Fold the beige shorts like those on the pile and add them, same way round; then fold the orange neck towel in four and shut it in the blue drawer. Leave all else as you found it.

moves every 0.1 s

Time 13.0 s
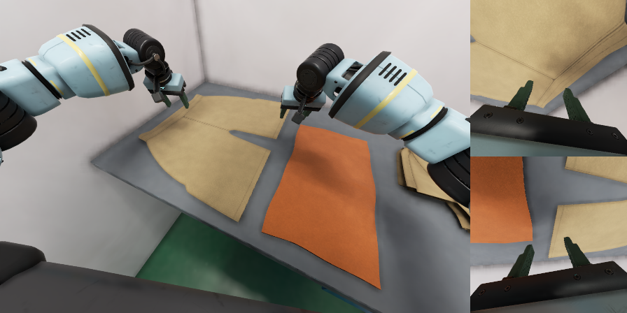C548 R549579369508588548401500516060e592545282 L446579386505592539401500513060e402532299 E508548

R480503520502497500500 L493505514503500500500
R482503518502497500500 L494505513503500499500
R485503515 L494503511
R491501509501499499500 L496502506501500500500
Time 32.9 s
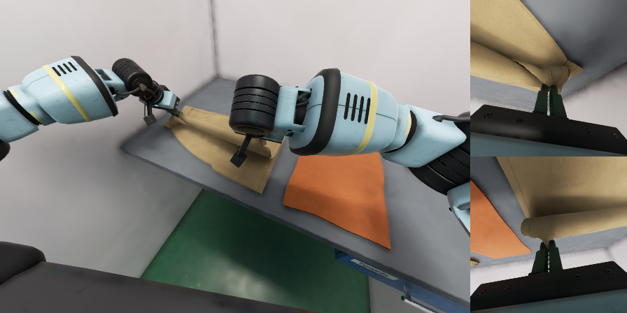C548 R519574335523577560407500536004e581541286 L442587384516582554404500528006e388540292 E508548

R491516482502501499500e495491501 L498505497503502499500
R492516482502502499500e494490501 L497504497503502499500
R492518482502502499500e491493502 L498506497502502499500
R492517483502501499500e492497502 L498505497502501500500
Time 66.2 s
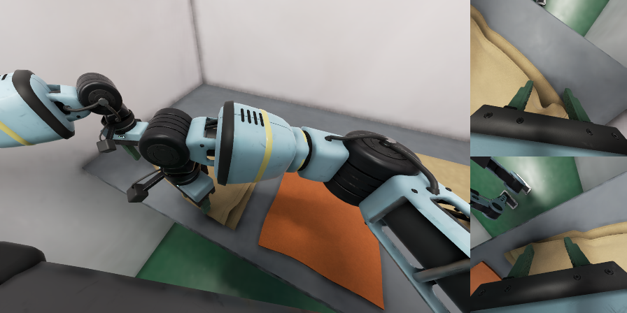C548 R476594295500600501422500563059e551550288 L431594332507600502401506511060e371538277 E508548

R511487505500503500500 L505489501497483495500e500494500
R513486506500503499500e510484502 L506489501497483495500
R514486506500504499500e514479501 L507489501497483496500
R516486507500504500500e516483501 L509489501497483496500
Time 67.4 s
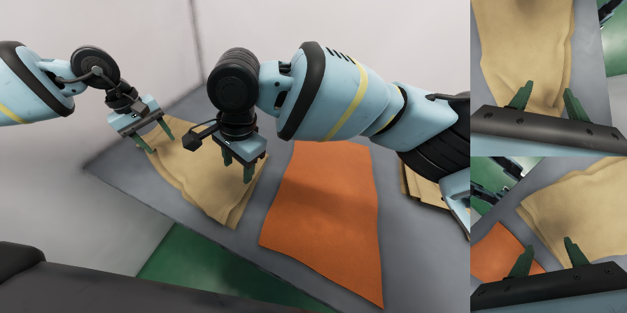C548 R503577308502600501435500576059e575534287 L447581333525597502424521438060e376533281 E508548

R537494518501505500500 L527492500497483495500
R539494519500505499500 L529492500497484496500
R541495520500505499500 L532493501498483496500
R542497521500505499500 L534494500498483496500
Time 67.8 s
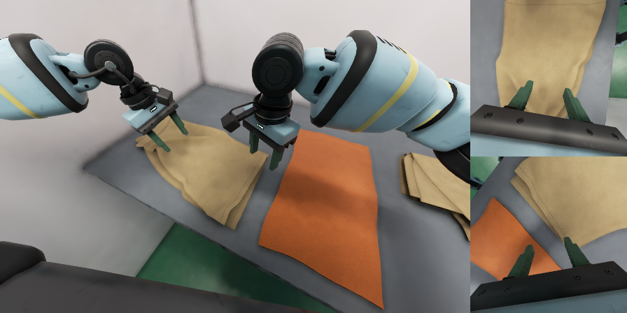C548 R520575316502600502440500580059e587534284 L460577333531595505444522420060e380532285 E508548

R542499521500504499500 L535495500497483495500
R543500522500504499500 L537496500497483495500e519492513
R545501522501504499500 L539497500497483495500e521493514
R545502522501504500500 L540497499498484496500e523493514
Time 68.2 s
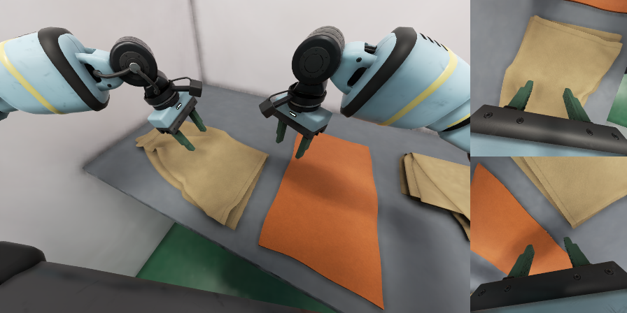C548 R538575325503600502446500584059e597535279 L476575333535593509467521408060e388530291 E508548

R544503522500504500500e517499491 L542498499498483496500
R543504522500504499500 L542499500497483495500
R542503522501504499500 L543499500497483495500
R541504521501504499500 L543501499497483495500
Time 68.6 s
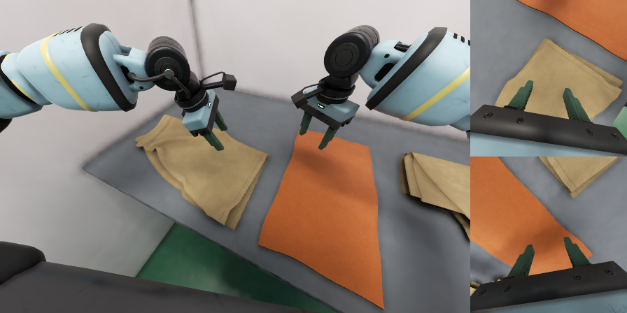C548 R557576334504600502451500587059e604535276 L494575333538591514492518402060e400527297 E508548

R539504520500503500500 L544501499498483495500
R537505518500503500500 L543502499498483496500
R533505517501503499500 L543502499497483496500
R531505516501502499500 L542502499497483495500e536493507
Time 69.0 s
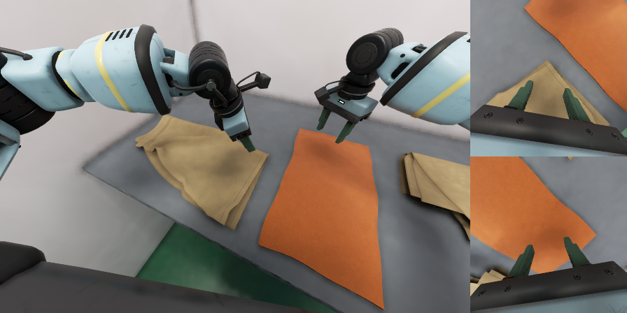C548 R573578342504600502455500589059e606536274 L513575332540590520518513403060e416526303 E508548

R527504514500502499500 L540503499498483495500e535493505
R516503508 L539503499498483495500e536496504
L538503499497483495500e537499503
R500500500501500500500 L535504499497483496500e537502502
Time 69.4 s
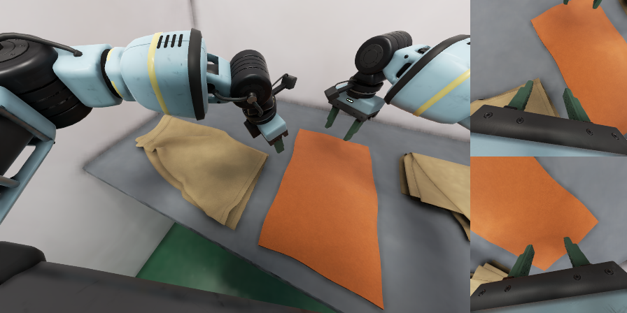C548 R581579346505600502456501590059e606537275 L530577332540588526543507410060e432524304 E508548

R500499500 L533503499498483496500e534502500
L530503499498483495500e531499498
L527503499498484495500e527499497
L516500500499490497500e517500498
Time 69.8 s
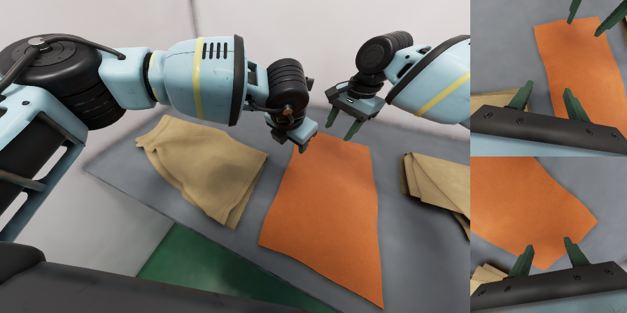C548 R581579346504600502457500590059e606537274 L543578331538587532564500423060e445524304 E508548

hold
L500500500
hold
hold
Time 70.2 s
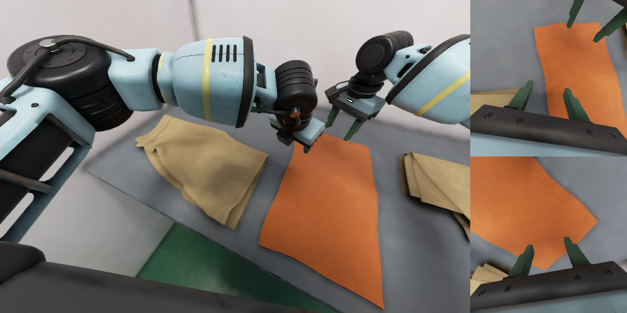C548 R581579346504600503457500590059e606537274 L544578331538586533566500425060e447525304 E508548

L500500500 B501501506
B504501517
B507502529
B510503540
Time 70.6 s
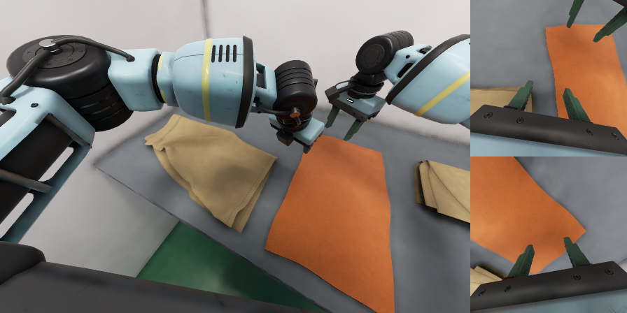C548 R580579346504600503456499590059e607537272 L544578331538586533566500425060e448525304 E508548

B513504550
B515505560
B516506567
B518506572
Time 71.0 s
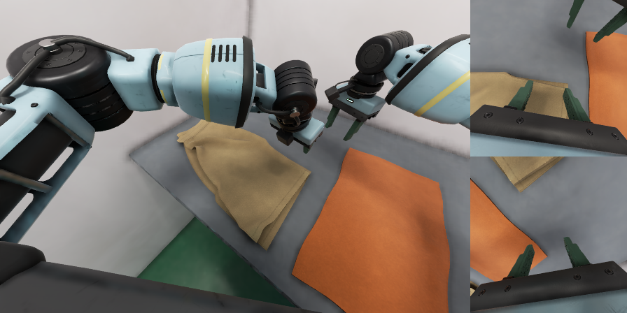C548 R581579346504600502457500590059e608537270 L544578331538586533566500425060e450525304 E508548

B519507577
B519507578
B519507577
B519506577
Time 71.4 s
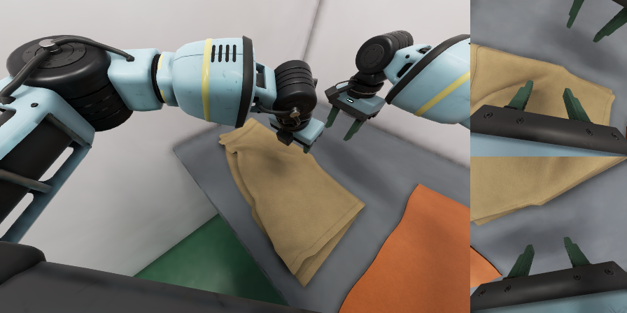C548 R581579346504600502457500590059e608537270 L544578331538586533566500425060e450525304 E508548

B517506572
B516506566
B514505558
B512504549
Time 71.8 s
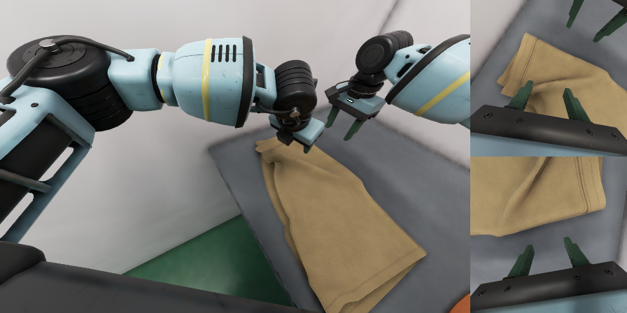C548 R581579346505600502457500590059e608537271 L544578331538586533566500425060e449525304 E508548

B510503540
B507502528
B504501516
hold
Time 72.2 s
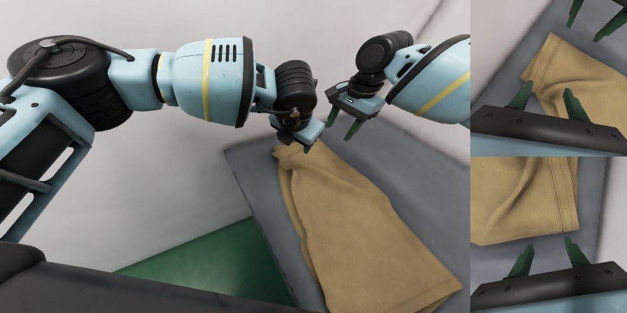C548 R581579346505600502457500590059e606537274 L544578331538586533566500425060e447525304 E508548

hold
hold
hold
hold
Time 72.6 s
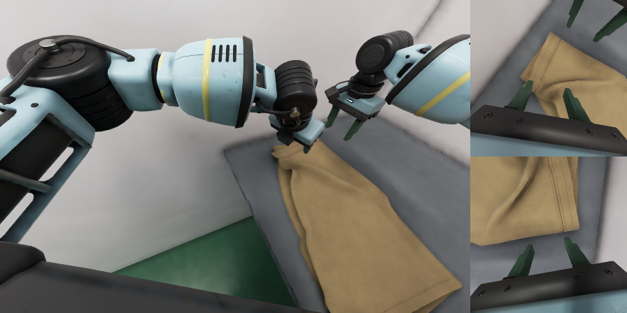C548 R581579346504600503457500590059e606537274 L544578331538586533566500425060e447525304 E508548

R498502503500500500495 L500502503500501500495
R495503507 L501503505
R493506510499500501500 L501506508501502499500
R493508510 L500508508501502499500
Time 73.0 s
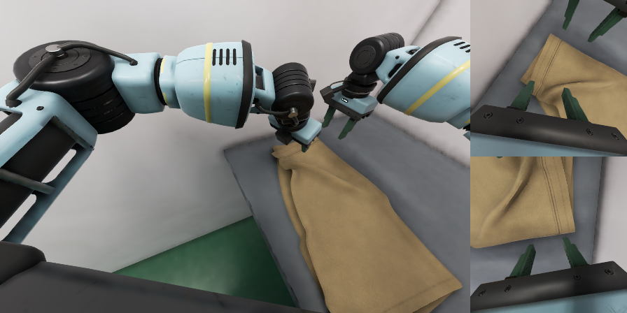C548 R579581349503600502457500590054e603537276 L545580334539586533565500424055e447526304 E508548

R493512509 L500512508501502499500
R494515509500501501500 L501514507501503499500
R495518508499501502500 L501517507501503499500
R496520507 L501520506501502499500
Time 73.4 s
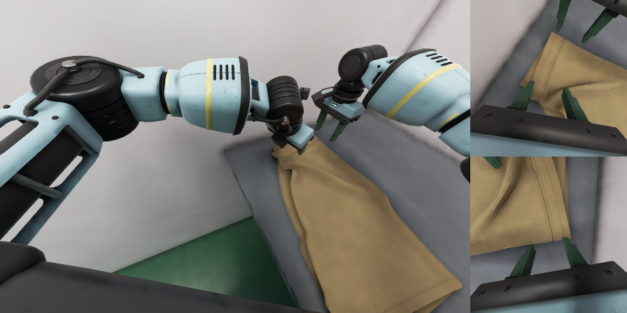C548 R576588353502600501457500590054e598540279 L545587337542585533562500421055e446530305 E508548

R496522504500500501500 L500522504501502499500
R497522503500500501500 L500522502501503499500
R499520502 L500519501
R499516501500500501500 L501516500500501499500
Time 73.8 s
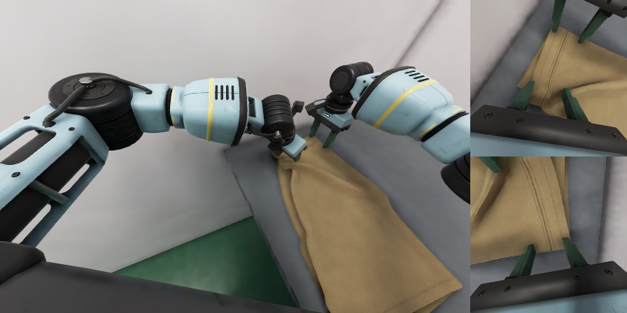C548 R575597354501600500458500591054e596545280 L545595338543584532559500419055e446536305 E508548

R500509500 L501510500
L500504500
R500500500
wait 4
L501500500
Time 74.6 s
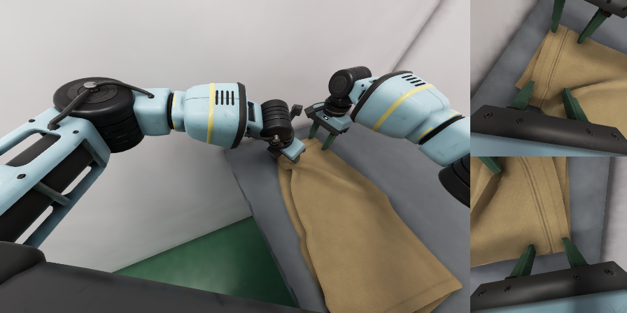C548 R575598354500600500458500591054e596546280 L545597338544584532559500419055e446538306 E508548

hold
hold
hold
R500501500 L500501501
R500503500 L501502501
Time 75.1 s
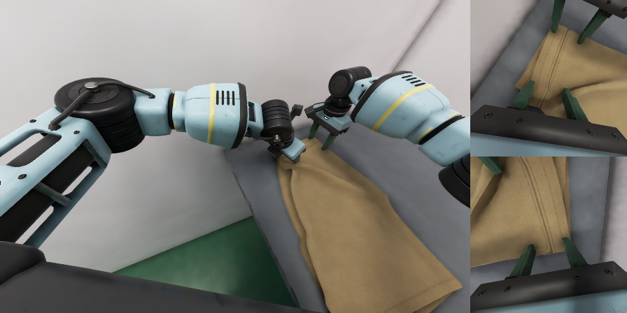C548 R575598354500600500458500591054e596546280 L545597338544584532559500419055e446538306 E508548

R500504500 L501502501
R500504500 L501502501
R500504500 L501502501
R500504500 L501503501
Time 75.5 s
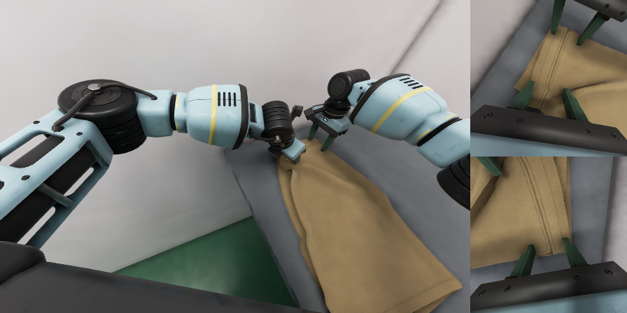C548 R575600354500600500458500591054e596547280 L546598338544584532559500419055e447539305 E508548

R500504500 L501503501
R500504500 L501502501
R500503500 L502502501
R500503500
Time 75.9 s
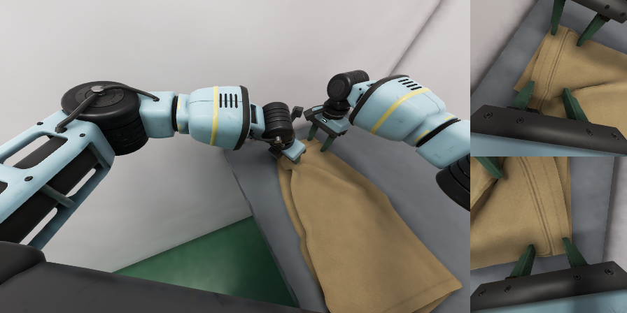C548 R575600354500600501458500591054e596548280 L546599339544584532559500419055e448539305 E508548

R500504500 L501502501
hold
L501502501
R500504500 L501502501
hold
L501502500
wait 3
L501502501
R500505500
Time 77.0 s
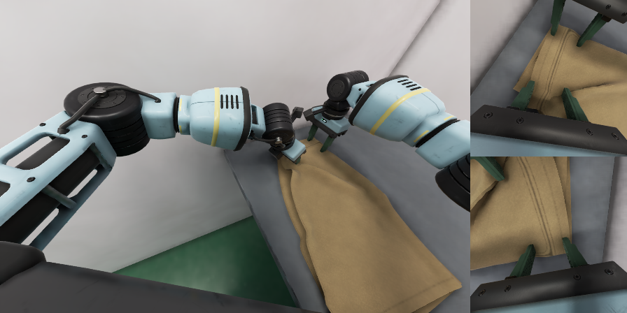C548 R575601354500600501458499591054e596548280 L547600339544584532559500419055e448540306 E508548

hold
hold
R500505500499500500497 L501503501500500500497
hold
R500504500499500500497 L501503501500500501497
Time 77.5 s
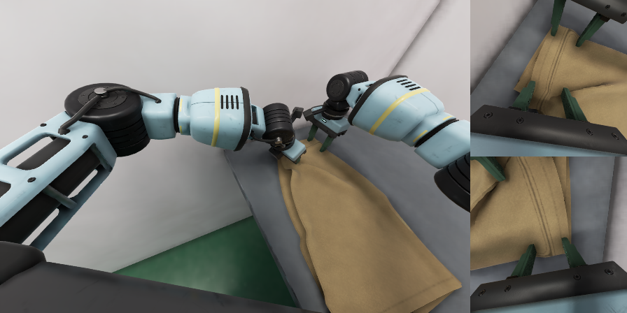C548 R575601354500600500458500591049e596548280 L547600339544584532559500419049e448540306 E508548

hold
R501505500500500500497 L500503501500500500497
L500503501
R501504500499500500497 L500504501500500500497
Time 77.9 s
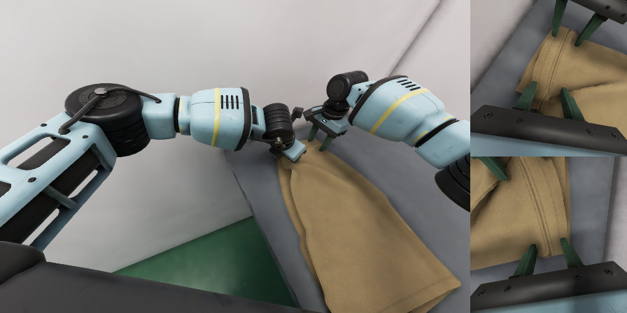C548 R575601354500600501458500591044e596548280 L547600339545584532559499419044e448540306 E508548

R501505500499500500500
R500505500500500500497 L500504501500500501497
hold
R501505500499500500497 L501504501500500501497
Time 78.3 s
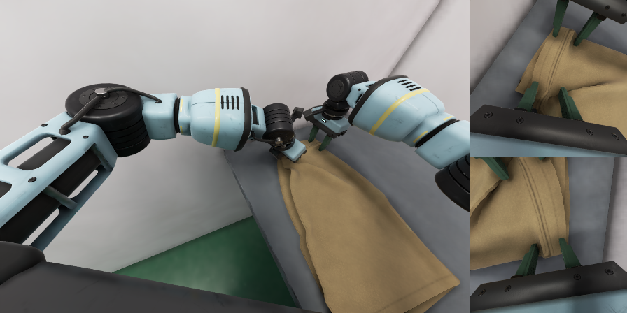C548 R575601354500600501458499591039e596548280 L547600339544584532559500419039e448540306 E508548

hold
R501505500499500500497 L500504501500500501497
hold
R501504500500500500497 L500504502500500500497
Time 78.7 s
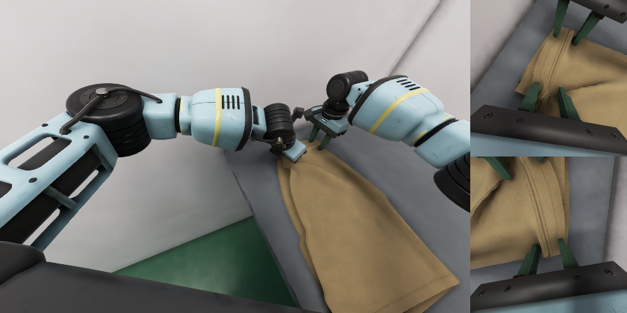C548 R575601354500600500457500590035e596548281 L547600339544584532559500419034e449540306 E508548

hold
R501505499499500500497 L500504501500500501497
hold
R501505500499500500497 L500505501500500501497
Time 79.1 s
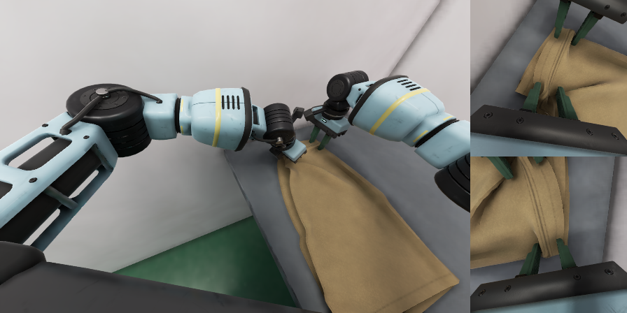C548 R575601354500600500457500590030e596548280 L547600339544584532559500419029e449540305 E508548

hold
R501505500500501500497 L500504501500500501497
hold
R501505500499500500497 L500505502500500500497
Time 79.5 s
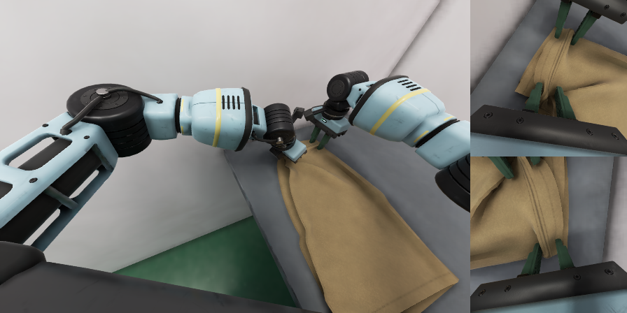C548 R575601354500600501458499591026e596548280 L548600339544584532559500419024e449540306 E508548

hold
R501505500499500500497 L499504501500500501497
hold
R501505499500500500497 L500505501500500501497
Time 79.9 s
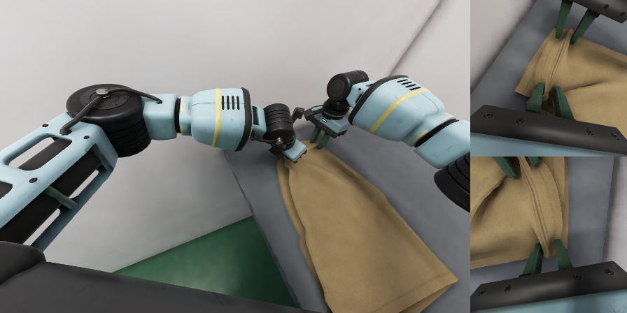C548 R575601354500600500458499591023e596548280 L548600339545583532558500419019e449540306 E508548

hold
R501505500499500500497 L499505502499499501497
hold
L499505501500500501497
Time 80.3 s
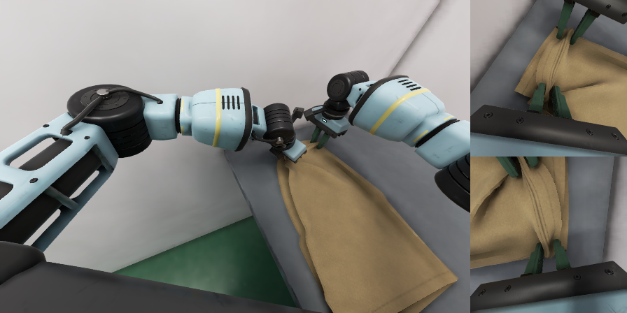C548 R575601354500600501458499591021e596548280 L548600339545584532559499419015e449540306 E508548

hold
L500505501500500501497
hold
L500505501500500501497
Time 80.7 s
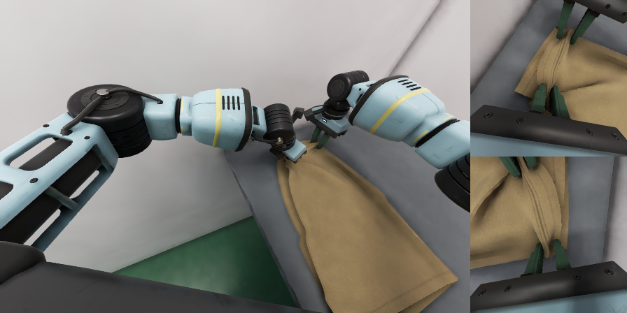C548 R575601354500600500458499591021e596548280 L548600339544584532559500419011e449540306 E508548

hold
hold
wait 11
R501505500499500499490 L500505501499500500495
R501505500499500499490 L500505501499500500495
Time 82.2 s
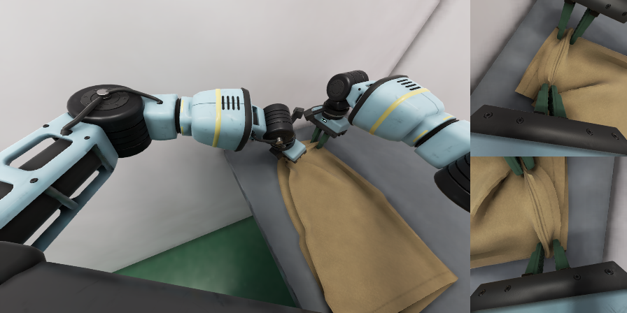C548 R575600354500600500457500590013e596548280 L548600340545583532558500419005e449540306 E508548

R501505500500500500490
R501505500500500500494
R502505500499500500495
L500504500500499501490
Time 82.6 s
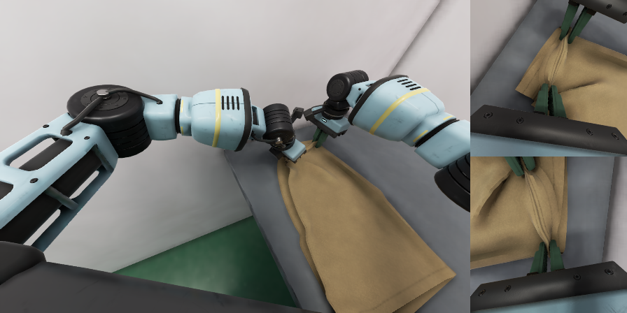C548 R575600354500600500457500590008e596548280 L548600340545583532559500419004e449541306 E508548

hold
L500505500499500501500
hold
hold
L500501501500500500500
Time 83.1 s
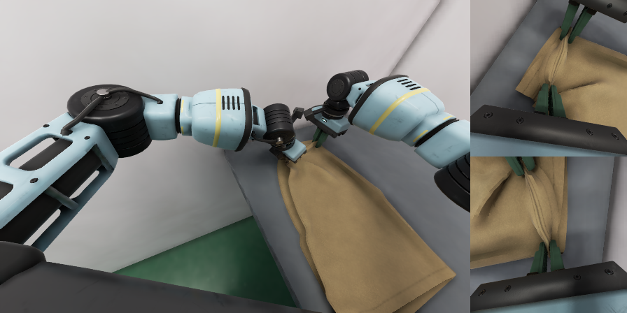C548 R575600354500600500457500590008e596548280 L548600340544584532559500419004e449540306 E508548

hold
hold
hold
L500501501
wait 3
L501501500500500500540
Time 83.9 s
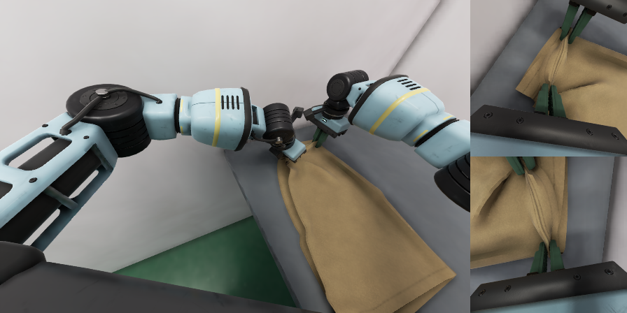C548 R575600354500600500457500590008e596548280 L547600340545583532559500419004e448540305 E508548

L501501500500500500540
L501501501500500500540
L500501501500500500530
hold
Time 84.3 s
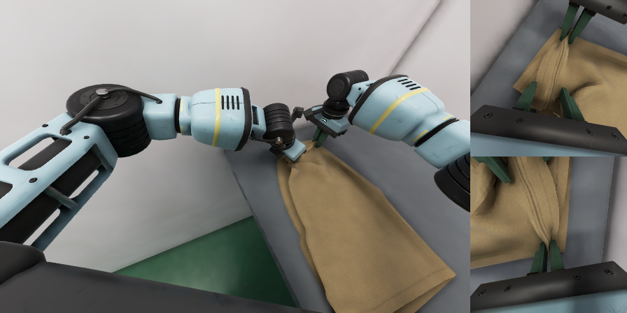C548 R575600354500600500457500590008e596548280 L547600340545583533559500419054e448540305 E508548

hold
L501501500
L501500500
L501498499499500501500
L500496500
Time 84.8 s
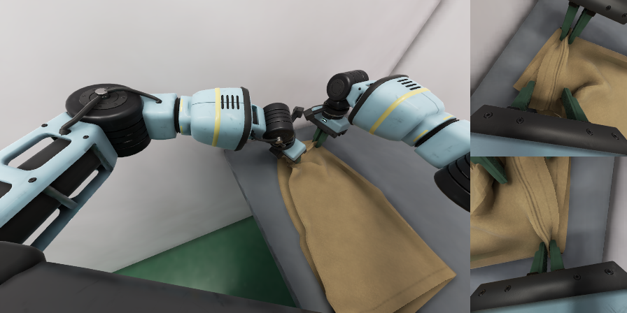C548 R575600354500600500457500590008e596548280 L547599339544584532559500419055e449540305 E508548

L498494502499501500500
L496493504499502499500
L495492504498502499500
L496496503
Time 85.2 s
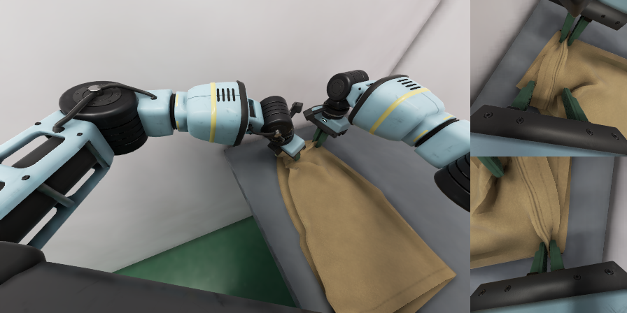C548 R575600354500600500457500590008e596548280 L546596340546584530557498418055e447539306 E508548

L498501503
L500505503499501500500
L500506504
L499506504499501499500
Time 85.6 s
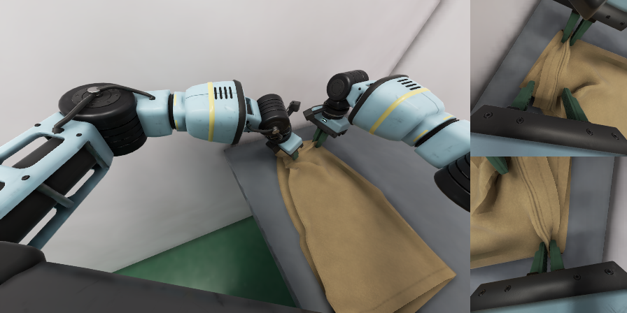C548 R575600354500600500457500590008e596548280 L545597341546584528556497417055e446540306 E508548

L499506504
L500504503
hold
hold
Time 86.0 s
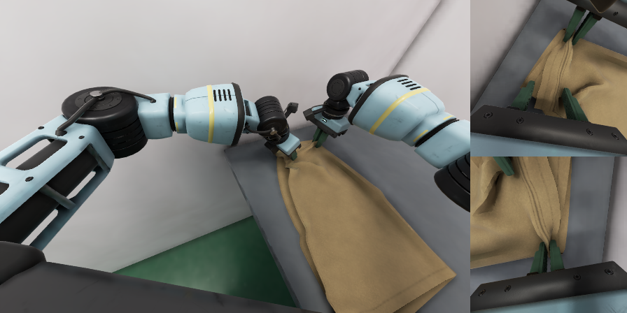C548 R575600354500600500457500590008e596548280 L545599342547584528556496417055e446541306 E508548

L500501501
hold
hold
L500502502
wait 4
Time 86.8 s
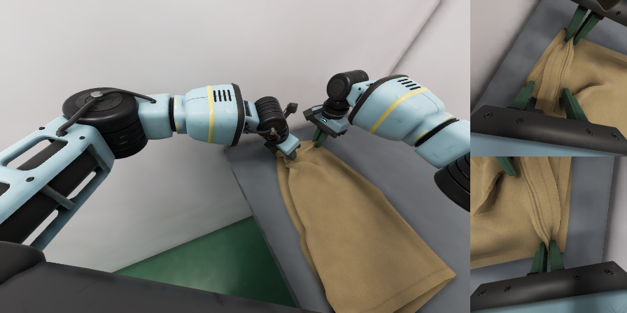C548 R575600354500600500457500590008e596548280 L545599343547584528556496417055e446542306 E508548

L501503501
L501504501
L501505501
L501504500
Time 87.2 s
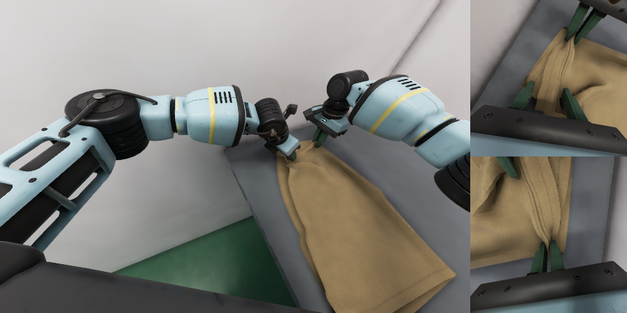C548 R575600354500600500457500590008e596548280 L545600343547584528556496417055e446542306 E508548

L500504500
L500505501
hold
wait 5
L500505500499500501497
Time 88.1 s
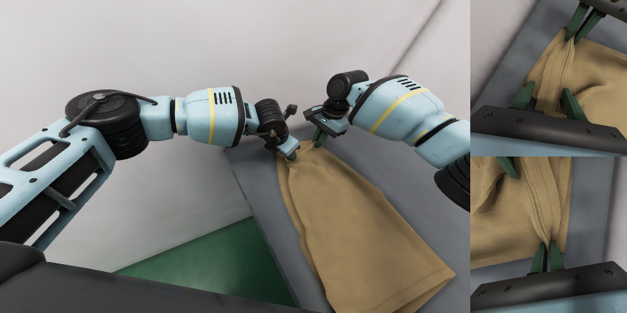C548 R575600354500600500457500590008e596548281 L545600343547584528556496417055e446543306 E508548

L501505500
L501505500500500501497
hold
L500505500499500500497
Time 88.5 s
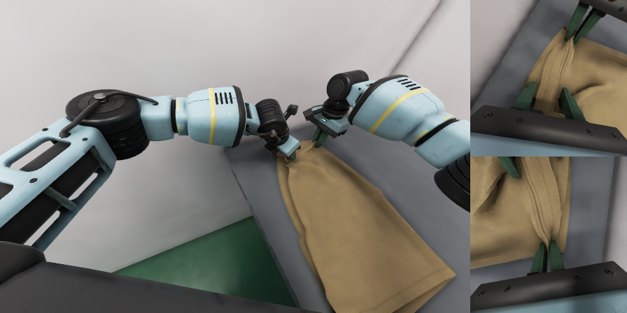C548 R575600354500600500457500590008e596548281 L545600343547584528556497417049e446543306 E508548

hold
L500505501500500501497
L500506501500500501500
L500505501499500501497
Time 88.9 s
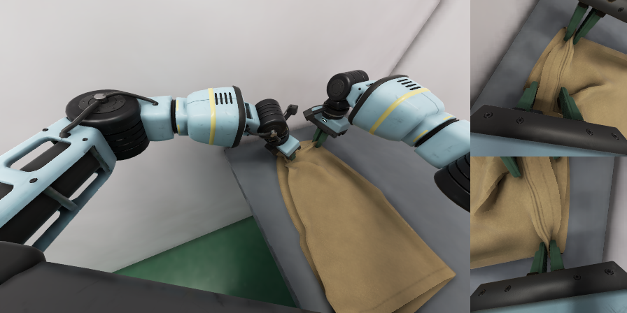C548 R575600354500600500457500590008e596548281 L546600343547584528556496417044e446543306 E508548

hold
L500506501500500501497
hold
L499505501500500501497
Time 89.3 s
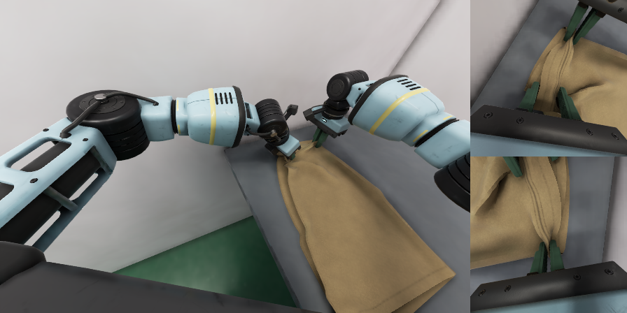C548 R575600354500600500457500590008e596548281 L546600343547584528556496417039e446543306 E508548

hold
L499505501499500501497
hold
L499506501500500501497
